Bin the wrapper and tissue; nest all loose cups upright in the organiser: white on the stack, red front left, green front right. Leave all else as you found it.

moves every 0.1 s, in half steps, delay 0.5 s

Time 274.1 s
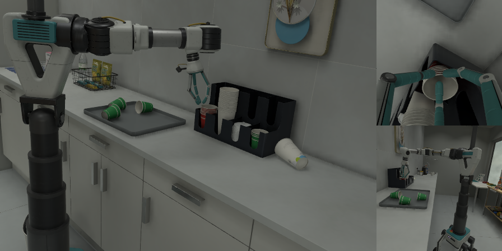C518 R523611685525597497571484568019t500484699i513508699m487508700e518529599

R361494580545596503500e454488593
R362498578544594505500e447490593
R365500577544592507500e444494590
R368504573545590509500
R372512572545588511500
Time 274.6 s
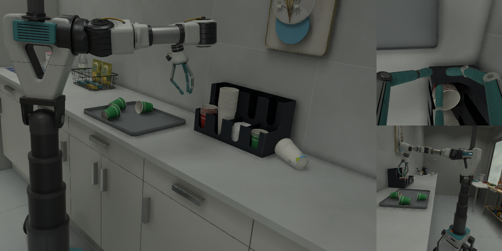C518 R503602698527596505594472520030t500479700i518511699m481511700e514524609

R374522571546588514500
R378538568545586516500
R382548567547584518500
R390552561543578517500
R405548553539570516500
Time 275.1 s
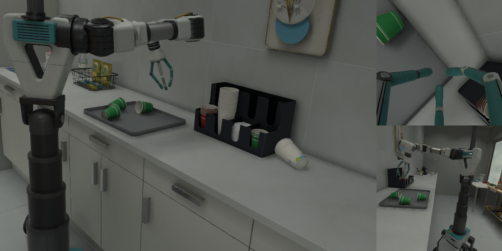C518 R476603715531594515585480451030t500479700i518511699m481511700e503522629

R425538540530554513500
R446526528522538509500
R469514514515522506500
R486504504508510502500
hold
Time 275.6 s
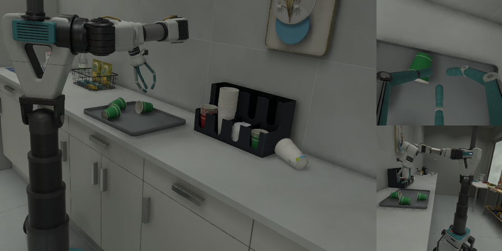C518 R452611730533591525543509410030t500479700i518511699m481511700e488526646

hold
hold
hold
R499506498
R499514498
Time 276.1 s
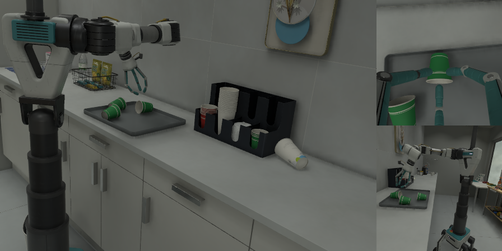C518 R444616736535589529521522405030t500479700i518511699m481511700e479531653

R501530498
R500540500
R502548501
R502550501e498520501
R505542504
R507534504
R508520507
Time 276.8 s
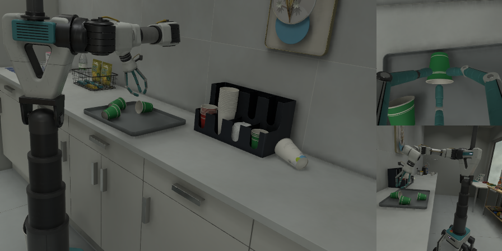C518 R444619736535589529521522405030t500479700i518511699m481511700e479532653

R509512505
hold
hold
hold
Rt500503500i498499500m503498500
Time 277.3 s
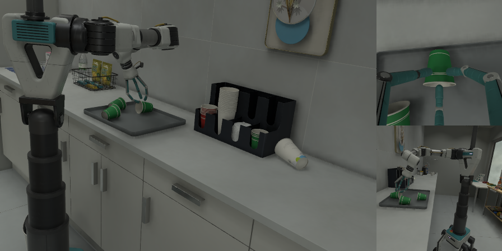C518 R445628737535589529521522405030t500479700i518511699m481511700e478535654

Rt500505500i496498500m505497500
Rt500505500
Rt500505500i496498500m505497500
Rt500505500i496498500m505497500
Rt500505500i496498500m505497500
Rt500505500i496497500m505497500
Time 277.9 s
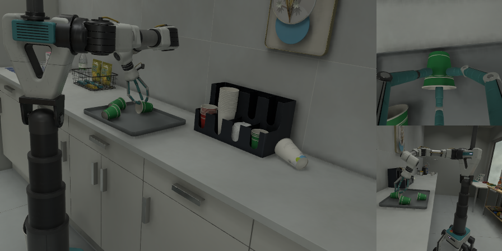C518 R446630738535589529521522405029t500479700i518511699m482511700e478536654

Rt500505500i496497500m505497500
Rt500501500i500499500m501499499
Rt500504498i495497498m506496497
R498496499t500505497i493496497m508496496
R503492503t500505498m508496497
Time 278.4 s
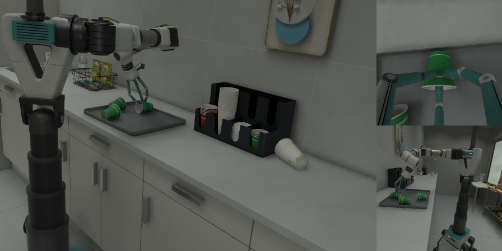C518 R446630738535589529521522405012t500488700i512507699m490506700e478536653

R510484509
R521474519
R530464526t500501500i497500499m505497498
R530448526
R525436520
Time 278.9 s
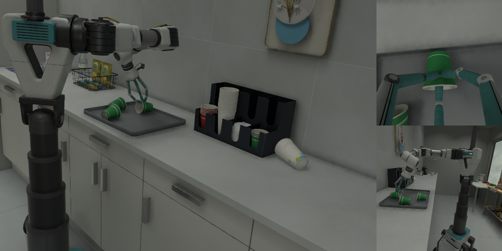C518 R447629738535589529521522405007t500492699i510505699m491505700e478536654

R516432511t500502500i498500500
R507440504
R501460498
Ri497499499m504497499
R496490499
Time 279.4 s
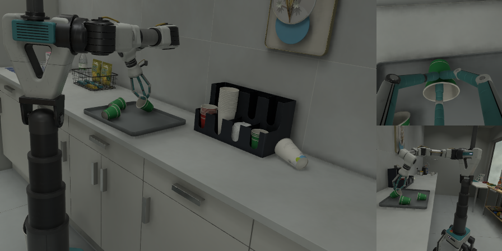C518 R451625742535589529521522405002t500493698i507503698m494504699e479534653

hold
Rt500502499m503498499
hold
R502490492502504501500
R511480484503510503500
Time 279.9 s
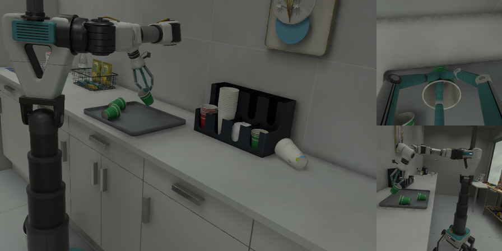C518 R453614743535589529521522405001t500494699i507503698m494504699e480530652

R528458471506520508500
R545434455511532514500
R563408437514544517500i497498499
R575388422517554520500
R584376414518562522500
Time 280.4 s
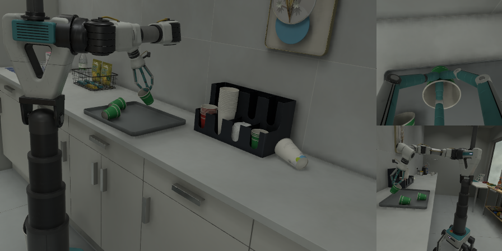C518 R453614743535589529521523405001t500494698i507503698m494504699e480530652

R587370411518566524500i498500500m504498499e581462403
R589370412518566524500i497500499
R589370410518566524500t500503499i496499499m505497498
R592376408518566522500t500504499i495498498m506496498
R593384407517568522500
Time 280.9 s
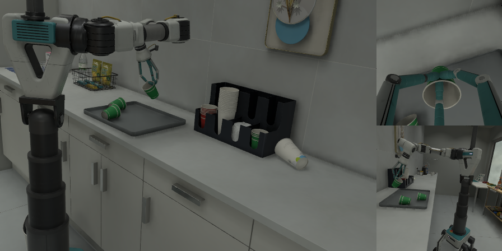C518 R463601734533590528497531405001t500494698i507503698m494504699e491525642

R598402402517568522500
R604424395515568521500t500503499i496498499m505497498
R613448388515568521500t500502499i497499499m504497498
R621470382515568521500
R624484378515568521500
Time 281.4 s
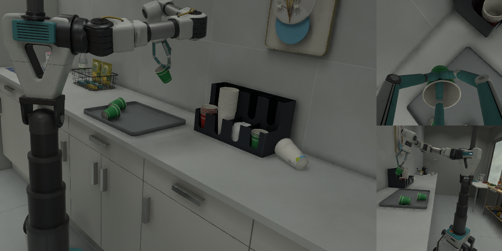C518 R481575716530592526450538423000t500494698i507503698m495504699e506519622

R624492376515568521500
R625496374513568519500
R625496374513568519500
R626496373513568519500
R628496373513568519500
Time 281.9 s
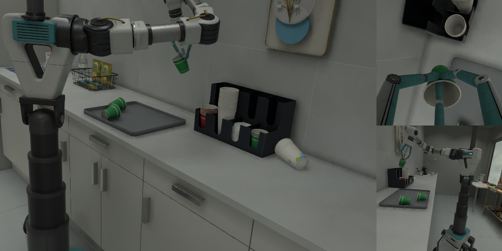C518 R503561695527593523415534460000t500494698i507503698m495504699e517521600

R628498373511570518500
R628498373511570518500
R624502376511570518500e490544430
R621510380512570516500e490536436
R613528386510570515500e487518431
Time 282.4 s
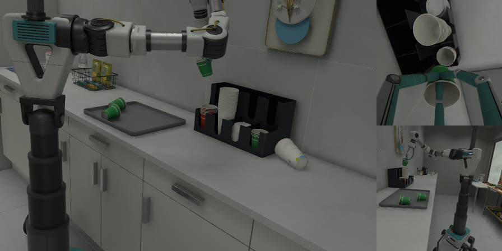C518 R529560669524595521403522508000t500494698i507503698m495503699e521530575

R604552397510570515500e485496425
R589580410510570515500
R577606423510570515500
R563628435509568513500
R553640447507564512500e486526462
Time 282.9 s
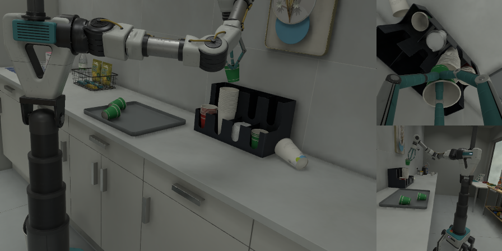C518 R556561644520596519417507555000t500494698i507503698m495503699e520538557

R540638456507554511500i497498499m503498499e488530471
R531630467506542508500e491530483
R519618477505530506500t500503499i496498498m504497498e493528489
R510606486i497500499
R502594494502508501500
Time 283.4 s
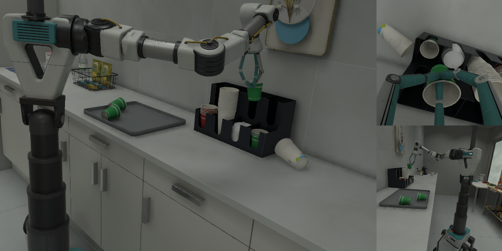C518 R574578626517597516453494588000t500494698i507503698m495503699e516539543

R499584498
R496572499i497499499
R496558499500500500500
R496542501e503514511
R496526501
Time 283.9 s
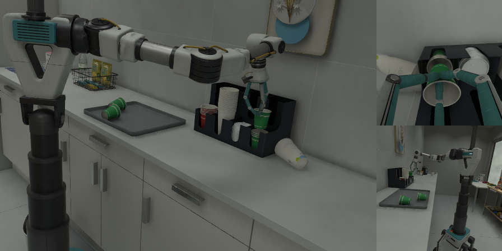C518 R581605618516598514482489598000t500494698i507503698m495503699e514545538

R496514501t500501500i499499500m502499500
Rt500501500i500500501m500500501
Rt500499500i501501500m499500500
R496498499t500498500i502501500m499501500
Rm499500499
